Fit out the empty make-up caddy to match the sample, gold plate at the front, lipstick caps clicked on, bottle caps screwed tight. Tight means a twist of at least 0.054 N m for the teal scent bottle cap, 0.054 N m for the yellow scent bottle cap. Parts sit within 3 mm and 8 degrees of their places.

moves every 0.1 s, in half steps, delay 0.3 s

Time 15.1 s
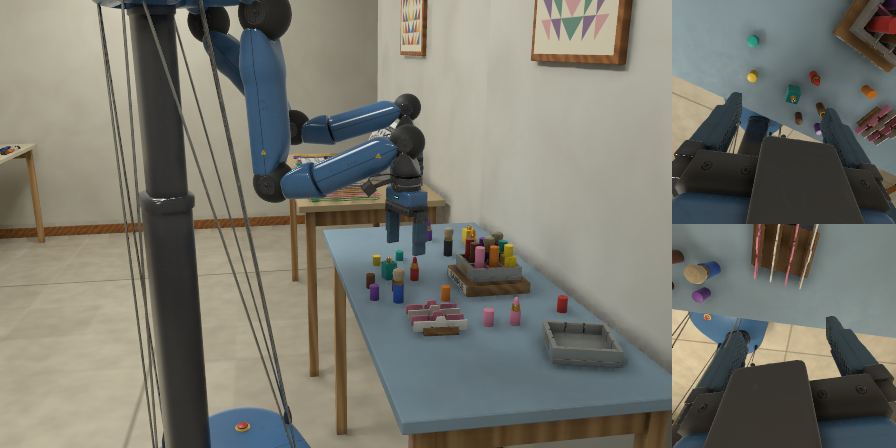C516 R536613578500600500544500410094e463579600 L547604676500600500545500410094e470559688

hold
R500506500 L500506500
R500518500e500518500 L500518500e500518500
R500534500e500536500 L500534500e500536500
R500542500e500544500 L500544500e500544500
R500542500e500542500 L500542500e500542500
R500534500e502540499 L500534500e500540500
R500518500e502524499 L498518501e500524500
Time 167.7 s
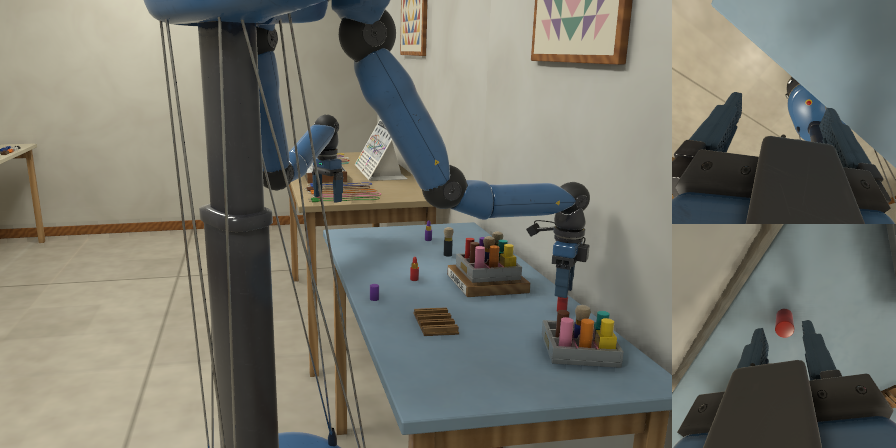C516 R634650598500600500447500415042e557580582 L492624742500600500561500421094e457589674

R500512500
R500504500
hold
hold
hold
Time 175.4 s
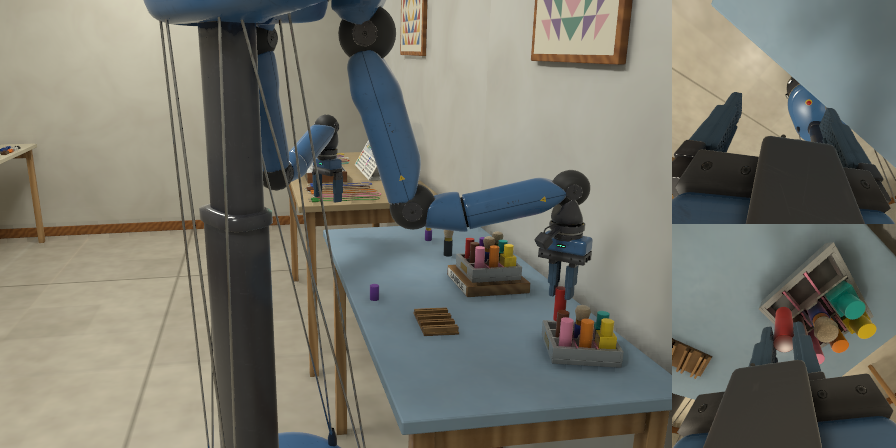C516 R617635558501600500577500437023e538587569 L492624742500600500561500421094e457589674

R500516500
R497506499
hold
R500500500
hold
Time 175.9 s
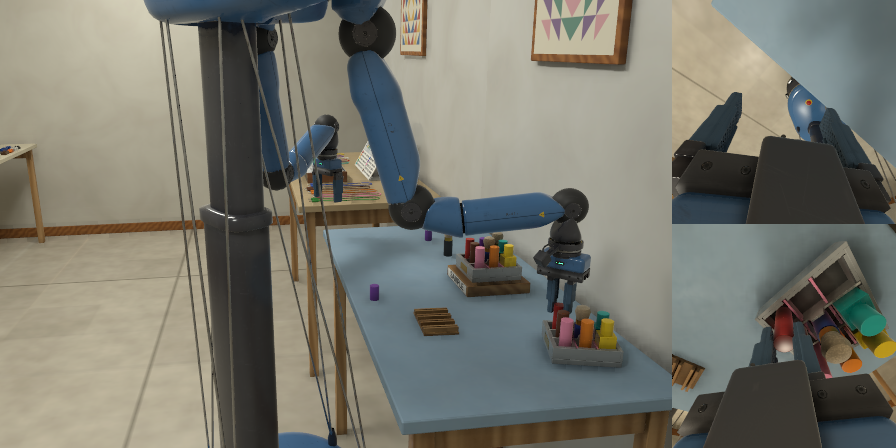C516 R617644558500600500577500437023e538587569 L492624742500600500561500421094e457589674

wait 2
R500476500
R498454501
R486448509
R469454519499500503513
R443472539
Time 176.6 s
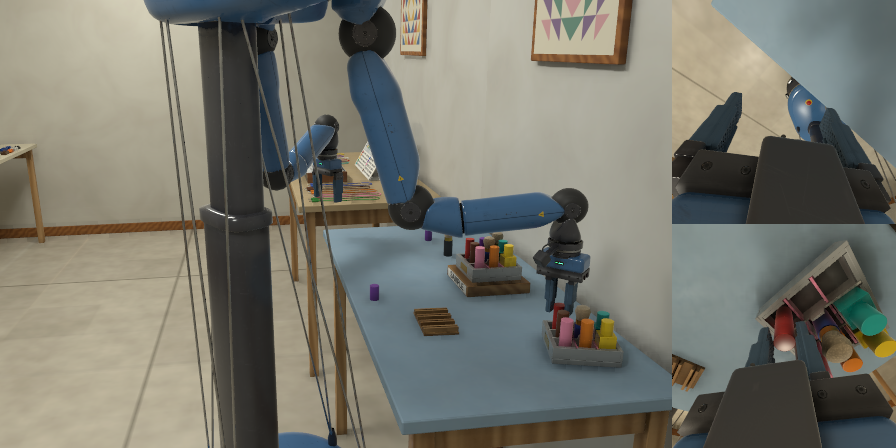C516 R617643558500600500577500437029e538587569 L492624742500600500561500421094e457589674

R421490556500500500500
R405498566
R400500568
R396502570
R396502570
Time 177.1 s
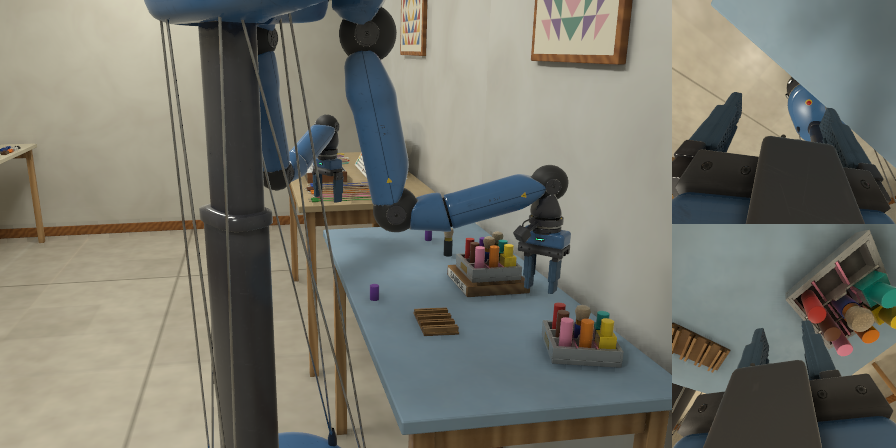C516 R608633564500600500577500437041e527590572 L492624742500600500561500421094e457589674

R398502569
R399502571
R397500572
R396500570
R400502568
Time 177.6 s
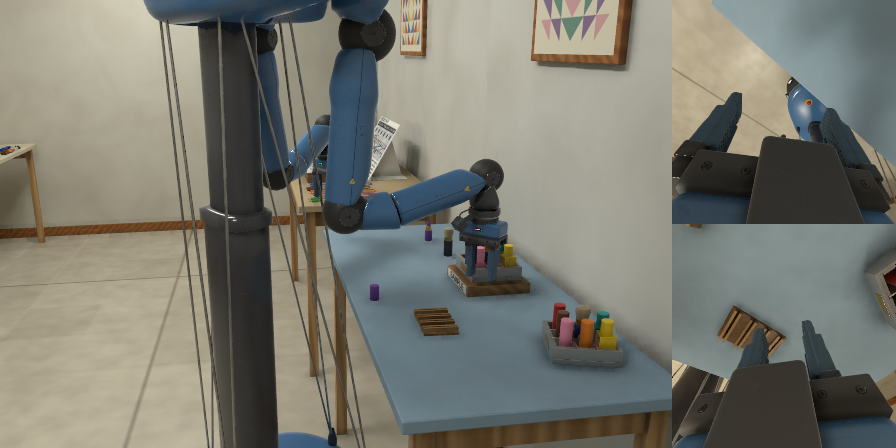C516 R578633585501600499577499437042e501589570 L492624742500600500561500421094e457589674

R402502568
R403508567
R405514566
R407536565
R409564564
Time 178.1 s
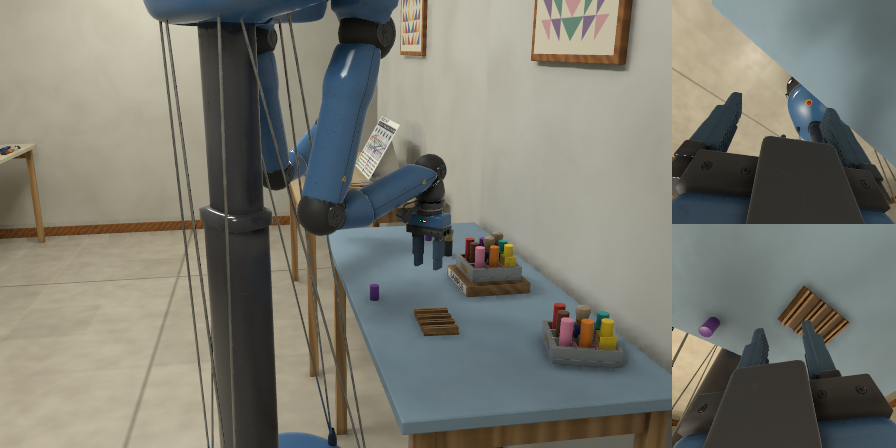C516 R550633604501600499577499437042e491585551 L492624742500600500561500421094e457589674

R425568552
R450554535
R474532519
R490514507
hold
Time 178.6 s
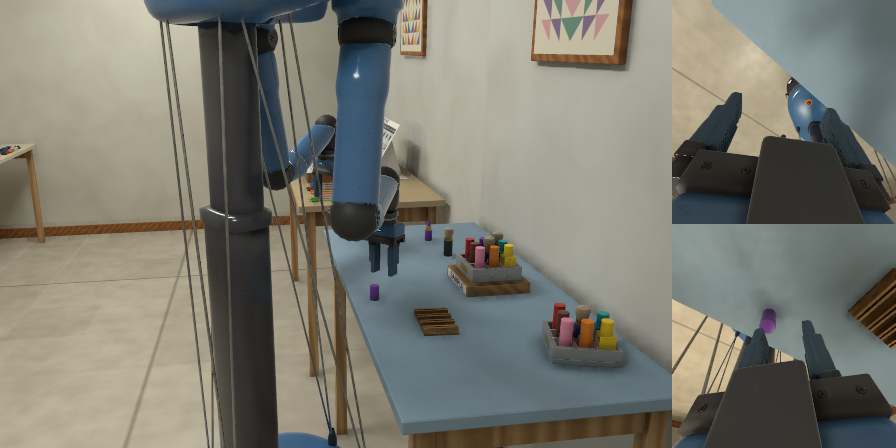C516 R526645620501600499577499437042e508585543 L492624742500600500561500421094e457589674

R498500501
hold
hold
hold
R500512500
